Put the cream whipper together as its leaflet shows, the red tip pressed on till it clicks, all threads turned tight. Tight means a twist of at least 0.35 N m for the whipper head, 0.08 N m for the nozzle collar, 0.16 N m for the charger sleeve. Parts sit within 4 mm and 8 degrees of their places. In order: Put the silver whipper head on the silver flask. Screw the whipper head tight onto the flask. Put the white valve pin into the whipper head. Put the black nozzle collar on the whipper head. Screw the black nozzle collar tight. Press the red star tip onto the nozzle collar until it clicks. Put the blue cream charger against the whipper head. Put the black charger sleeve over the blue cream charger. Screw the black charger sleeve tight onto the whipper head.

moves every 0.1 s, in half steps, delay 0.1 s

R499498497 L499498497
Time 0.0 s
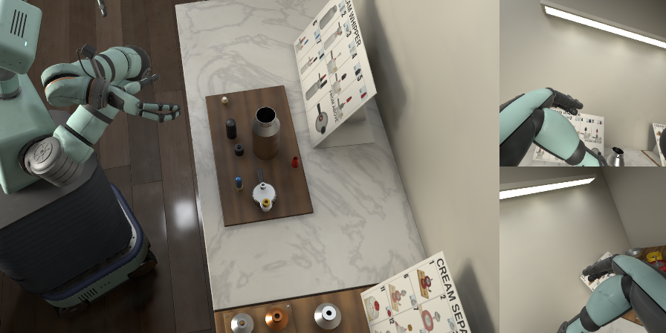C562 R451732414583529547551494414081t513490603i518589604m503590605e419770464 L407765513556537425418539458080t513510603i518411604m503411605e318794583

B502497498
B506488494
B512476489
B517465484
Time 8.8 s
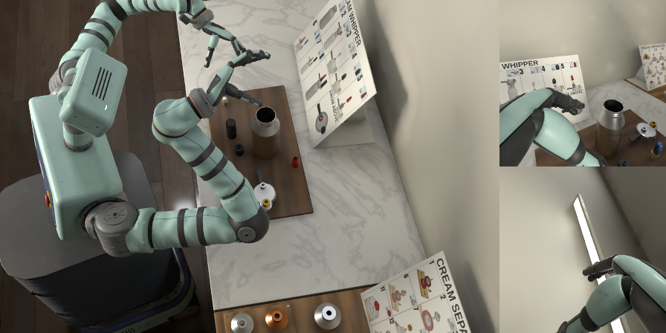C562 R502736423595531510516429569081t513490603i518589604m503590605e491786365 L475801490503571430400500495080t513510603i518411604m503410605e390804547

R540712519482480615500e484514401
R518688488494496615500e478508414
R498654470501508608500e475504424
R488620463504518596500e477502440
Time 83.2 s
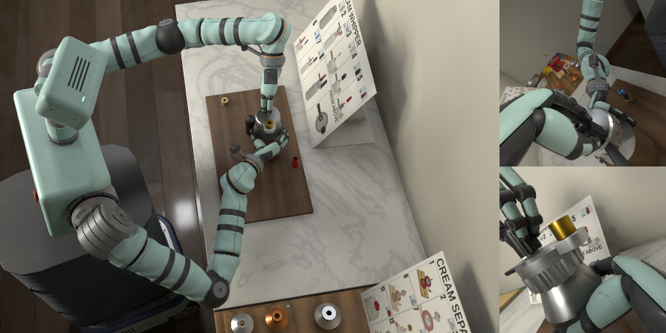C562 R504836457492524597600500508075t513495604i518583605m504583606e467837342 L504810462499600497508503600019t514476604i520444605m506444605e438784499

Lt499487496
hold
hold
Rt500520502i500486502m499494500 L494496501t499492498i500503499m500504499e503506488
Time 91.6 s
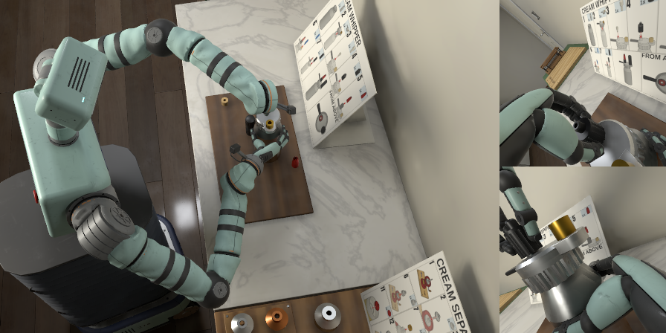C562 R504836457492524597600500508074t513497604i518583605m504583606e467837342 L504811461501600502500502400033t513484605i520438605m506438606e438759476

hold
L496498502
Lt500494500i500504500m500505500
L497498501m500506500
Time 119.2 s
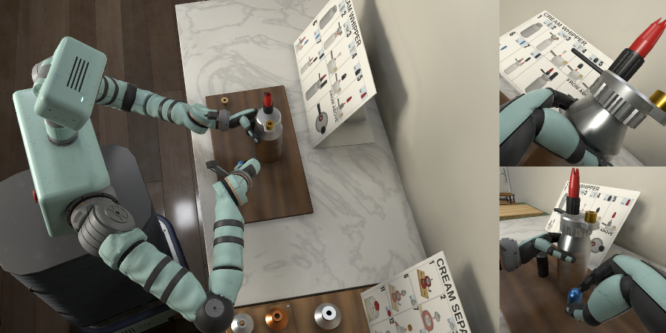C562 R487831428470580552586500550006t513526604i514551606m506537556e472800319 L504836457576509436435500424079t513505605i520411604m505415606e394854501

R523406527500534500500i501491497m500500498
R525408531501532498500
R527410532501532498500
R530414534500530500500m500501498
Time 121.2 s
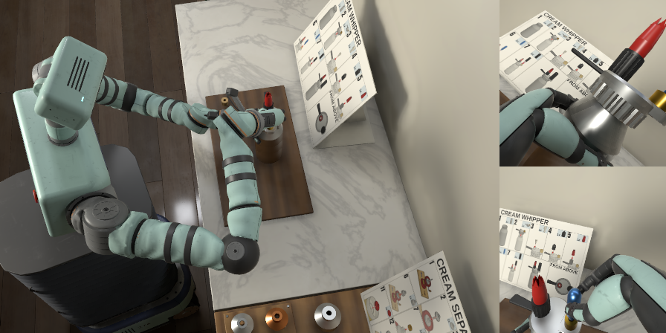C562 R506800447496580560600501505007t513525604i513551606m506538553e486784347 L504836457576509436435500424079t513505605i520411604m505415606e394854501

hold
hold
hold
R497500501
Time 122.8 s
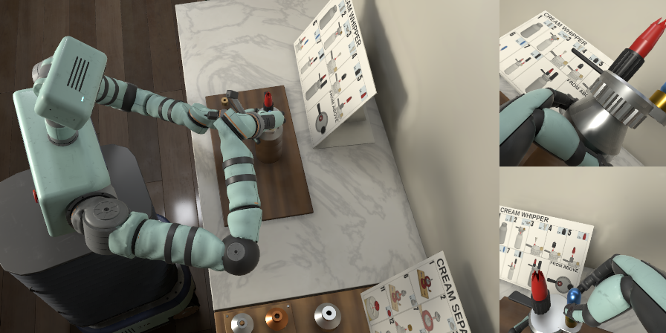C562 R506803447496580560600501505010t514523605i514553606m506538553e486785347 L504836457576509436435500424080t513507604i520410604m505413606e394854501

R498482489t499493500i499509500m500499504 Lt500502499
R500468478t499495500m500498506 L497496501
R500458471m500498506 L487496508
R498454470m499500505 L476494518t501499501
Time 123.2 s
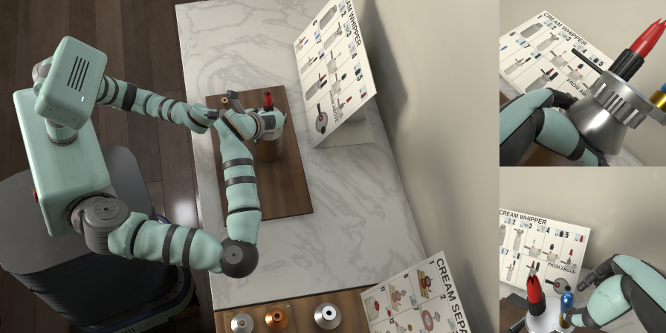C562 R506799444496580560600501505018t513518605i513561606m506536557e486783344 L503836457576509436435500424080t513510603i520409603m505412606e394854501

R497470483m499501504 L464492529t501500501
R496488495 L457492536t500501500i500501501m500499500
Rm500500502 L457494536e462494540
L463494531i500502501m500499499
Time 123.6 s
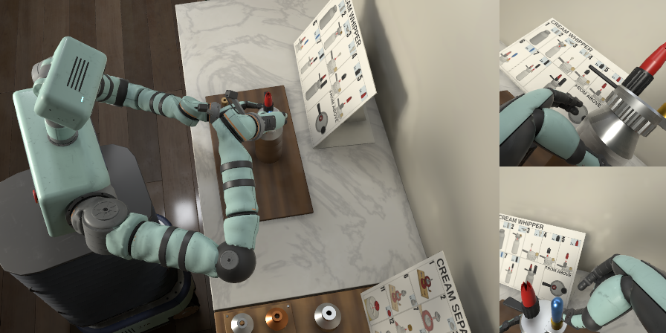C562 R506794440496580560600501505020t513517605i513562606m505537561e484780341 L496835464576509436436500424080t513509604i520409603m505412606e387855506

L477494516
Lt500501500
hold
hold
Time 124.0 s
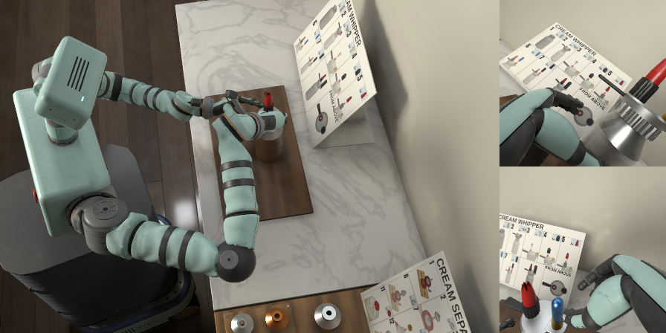C562 R506794440496580560600501505020t513517605i513562606m505536562e484780341 L492834467576509436435500424080t513511603i520410604m505411605e382854510

hold
hold
Rt500499500i500501500m500500501
Rt500494501i501508501m500500508
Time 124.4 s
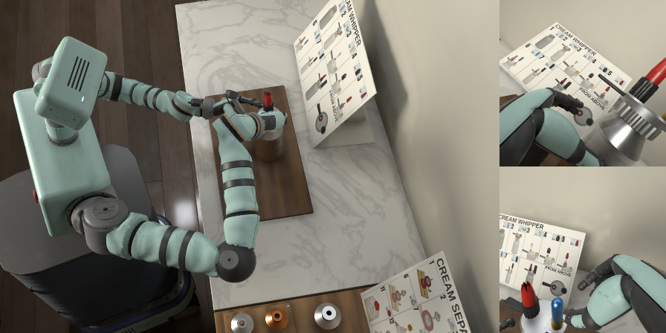C562 R506794440496580560600501505020t513517605i513562606m505536562e484780341 L492834467576509436435500424080t513511603i520411604m505411605e382854510

Rt500484501i502516501m499511528
Rt500477500i502522499m498535540
Rt500478498i504519498m499547534
Rm500539515
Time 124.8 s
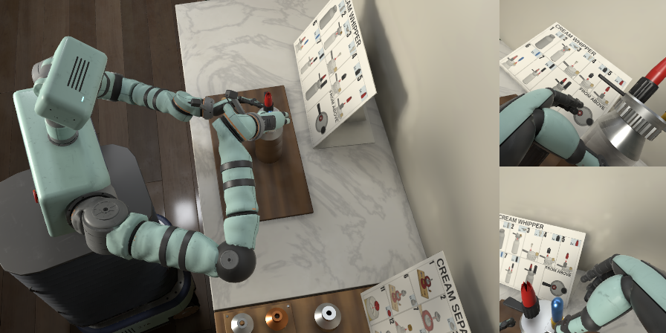C562 R506794440496580560600501505056t513499605i515582606m504555598e484780341 L492834467576509436435500424080t513511603i520411604m505411605e382854510

Rm500525502
Rm500512499
hold
hold
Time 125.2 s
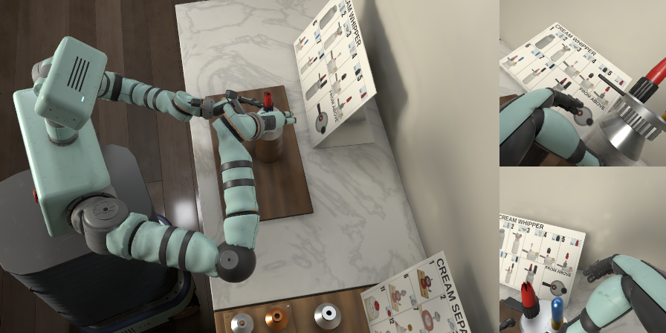C562 R506794440496580560600501505081t513489603i517589604m504588605e484780341 L492834467576509436435500424080t513511603i520411604m505411605e382854510

hold
hold
hold
hold
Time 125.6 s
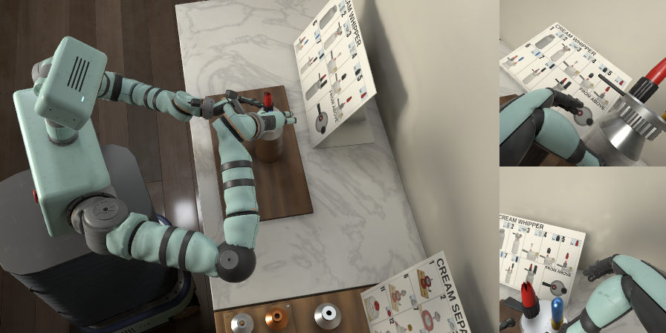C562 R506794440496580560600501505081t513489603i517589604m504590605e484780341 L492834467576509436435500424080t513511603i520411604m505411605e382854510

hold
hold
hold
hold
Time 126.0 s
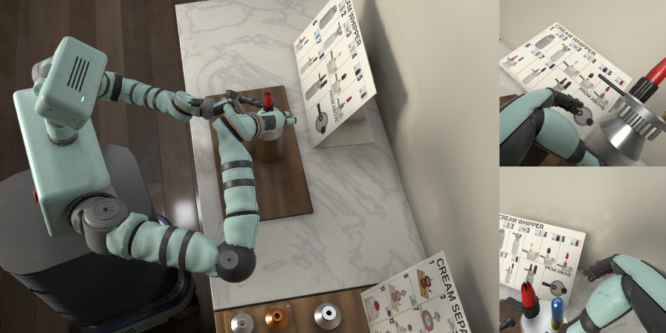C562 R506794440496580560600501505081t513489603i517589604m504590605e484780341 L492834467576509436435500424080t513511603i520411604m505411605e382854510

hold
hold
hold
hold
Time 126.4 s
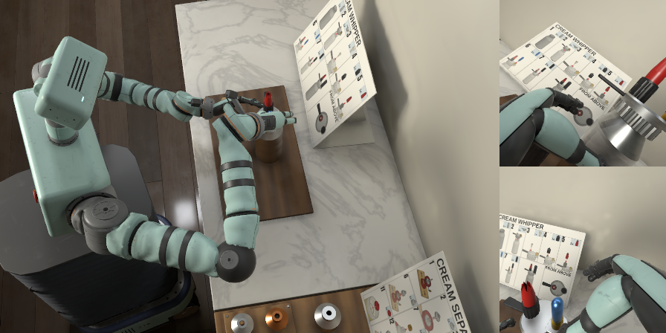C562 R506794440496580560600501505081t513489603i517589604m504590605e484780341 L492834467576509436435500424080t513511603i520411604m505411605e382854510

hold
hold
hold
hold
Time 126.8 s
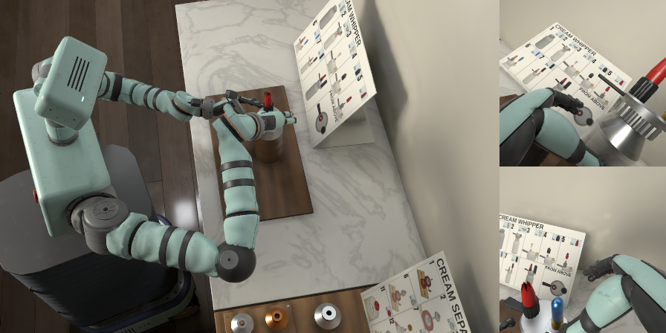C562 R506794440496580560600501505081t513489603i517589604m504590605e484780341 L492834467576509436435500424080t513511603i520411604m505411605e382854510

hold
R500498481503500499500 L496494507510500511500t500497501i500502501m500502500
R501506462507498500500 L491492513521500523500t500492501i500507501m500508500
R501538458519498500500 L493490514534500536500t500487501i500512501m500513500
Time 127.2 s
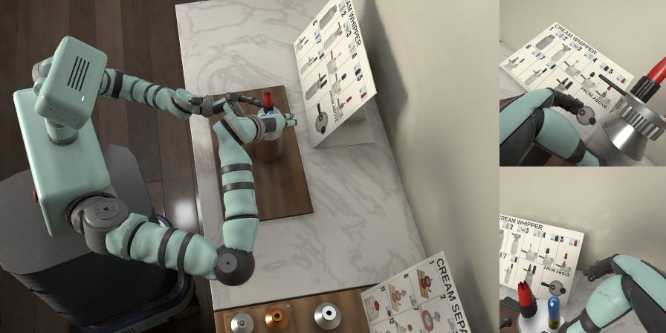C562 R507794438496579561600501505081t513489603i517589604m504590605e484780339 L492834468575516436435500424080t513509604i520412605m505412605e383852512

R501570465532498502500 L497490512541500546500t500488500i500512500m500513500e566426553
R502590475547498502500 L500490512544502553500t500489500i500511500m500512500
R500600486558498502500 L501492510546502554500t500496500i500501500m500503500
R497602498564498504500 L502492508548500555500t500494500i500503500m500504500
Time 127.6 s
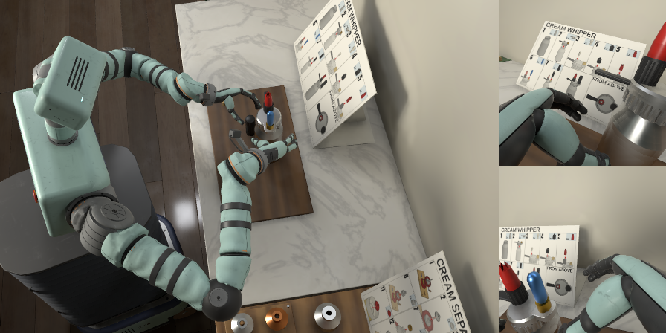C562 R507810432494559580600500507081t513489603i517589604m504590605e477794324 L491834471562558447435500424055t513495604i520427605m505427605e395838522

R495600508564498504500 L503494507548500555500t500497500e591436481
R496590517555500503500 L503496507548502555500t500495500i500504500m500505500
R495576526546502503500 L503498507548500555500i500505500
R494550534529502503500 L504502505544500550500i500501500m500501500
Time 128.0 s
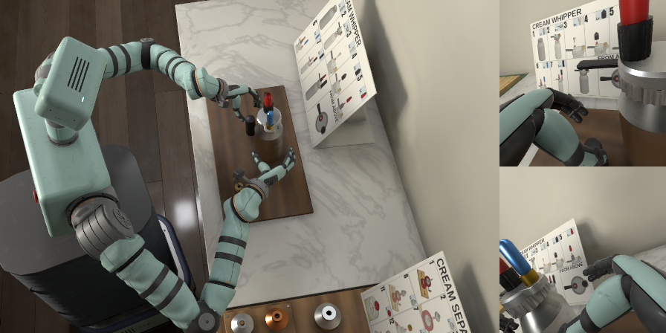C562 R507829435491520598600500509081t513489603i517589604m504590605e463827321 L491836474530592474435500424048t513491605i520429605m505431605e413825520

R495524537516500501500 L504508505539502542500t500493500i500503500m500503500
R495508526 L502516504528502530500t500499500i500501500m500501500
R496500509 L499520502517500518500t500496500i500503500m500503500e522476485
L497512501508500510500t500503500i500501500m500499500
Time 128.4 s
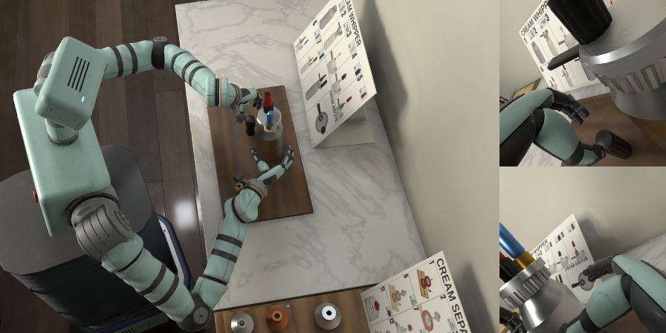C562 R506834441491509599600500509081t513489603i517589604m504590605e456842329 L491839475503600498434500425041t513486605i520432605m505433605e425816512

L497502501
hold
hold
hold
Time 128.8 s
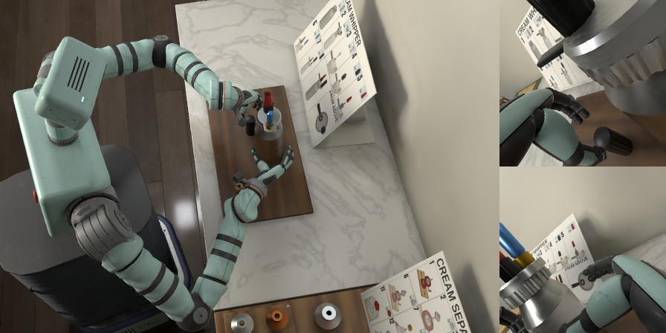C562 R506834441491509599600500509081t513489603i517589604m504590605e456842330 L491841475500600500434500425043t513489605i520433605m505432605e426813512

hold
hold
hold
hold
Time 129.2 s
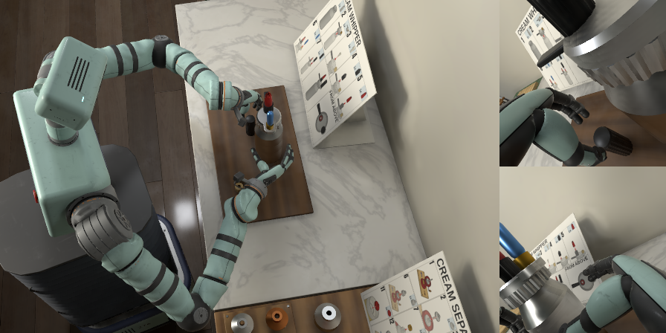C562 R506834441491509599600500509081t513489603i517589604m504590605e456842330 L491841475500600500434500425044t513489605i520433605m505432605e426814512

hold
hold
hold
hold
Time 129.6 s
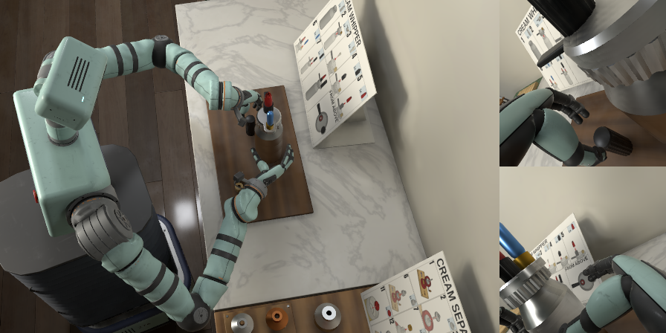C562 R506834441491509599600500509081t513489603i517589604m504590605e456842330 L491841475500600500434500425044t513489605i520433605m505432605e426814512

hold
hold
hold
hold
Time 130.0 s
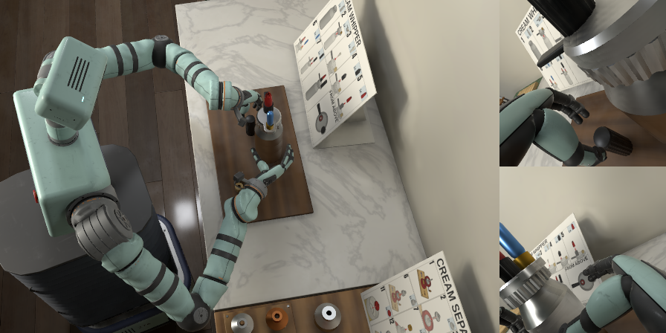C562 R506834441491509599600500509081t513489603i517589604m504590605e456842330 L491841475500600500434500425044t513489605i520433605m505432605e426814512

hold
hold
hold
hold
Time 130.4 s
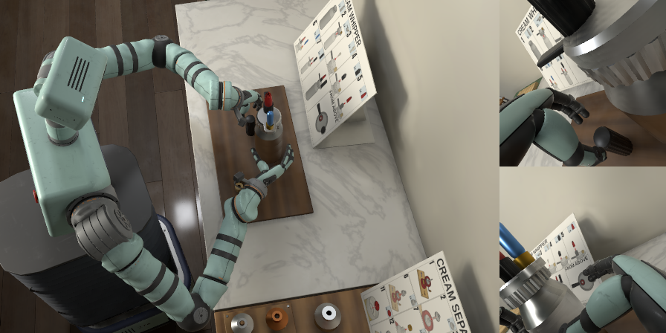C562 R506834441491509599600500509081t513489603i517589604m504590605e456842330 L491841475500600500434500425044t513489605i520433605m505432605e426814512

hold
hold
hold
hold
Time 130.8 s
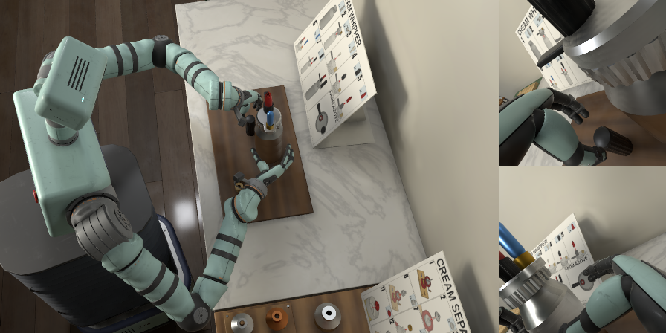C562 R506834441491509599600500509081t513489603i517589604m504590605e456842330 L491841475500600500434500425044t513489605i520433605m505432605e426814512

hold
hold
hold
hold
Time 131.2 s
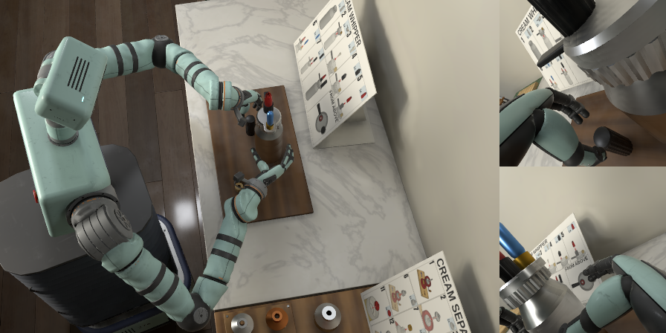C562 R506834441491509599600500509081t513489603i517589604m504590605e456842330 L491841475500600500434500425044t513489605i520433605m505432605e426814512

hold
hold
hold
hold
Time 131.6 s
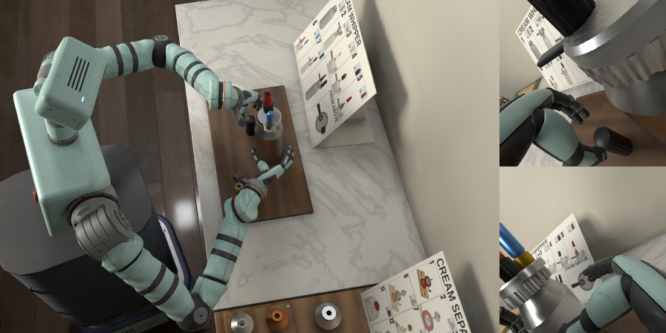C562 R506834441491509599600500509081t513489603i517589604m504590605e456842330 L491841475500600500434500425044t513489605i520433605m505432605e426814512

hold
hold
hold
hold
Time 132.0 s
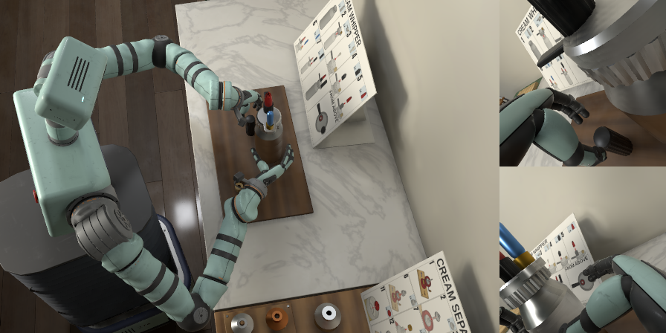C562 R506834441491509599600500509081t513489603i517589604m504590605e456842330 L491841475500600500434500425044t513489605i520433605m505432605e426814512

hold
hold
hold
hold
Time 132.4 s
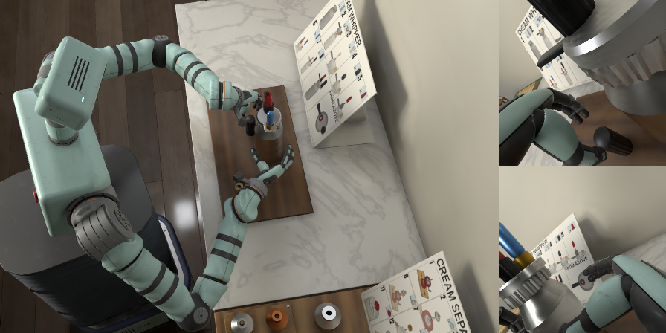C562 R506834441491509599600500509081t513489603i517589604m504590605e456842330 L491841475500600500434500425044t513489605i520433605m505432605e426814512

hold
hold
hold
R495498518 L496516499
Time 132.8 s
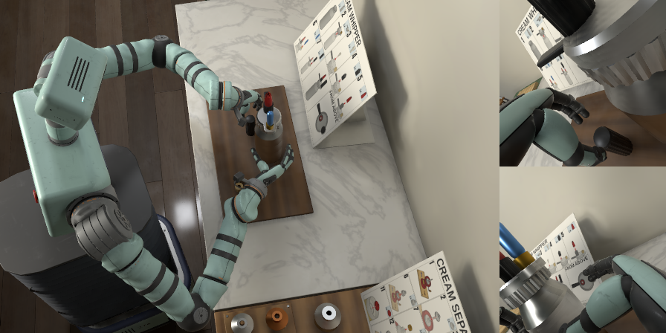C562 R506834441491509599600500509081t513489603i517589604m504590605e456842330 L491841475500600500434500425044t513489605i520433605m505432605e426814512

R494500539 L494532498
R494500546 L496532499
R495500544500502500500 L497524501
R494500539 L497516501
